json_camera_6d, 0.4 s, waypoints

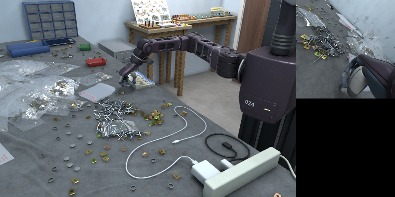R -96 -55 1139, 0 89 45, -90 19 -38, 6, tips 14 25 90, 15 50 92, 6 37 58, -8 35 51, -18 34 46. Base. Camera 512, 1 -89 -45
{"arm": {"position": [-0.096, -0.055, 1.139], "rotation": [0.427, 0.410, -0.806, -0.904, 0.189, -0.383], "gripper": 0.006, "thumb": [0.014, 0.025, 0.090], "index": [0.015, 0.050, 0.092], "middle": [0.006, 0.037, 0.058], "ring": [-0.008, 0.035, 0.051], "little": [-0.018, 0.034, 0.046]}, "base": [0.000, 0.000, 0.000]}

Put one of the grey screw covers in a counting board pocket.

{"arm": {"position": [-0.030, -0.090, 1.214], "rotation": [0.377, 0.414, -0.828, -0.926, 0.167, -0.338], "gripper": 0.000, "thumb": [0.015, 0.028, 0.090], "index": [0.015, 0.048, 0.091], "middle": [0.006, 0.037, 0.057], "ring": [-0.008, 0.035, 0.050], "little": [-0.018, 0.034, 0.046]}, "base": [0.000, 0.000, 0.000]}
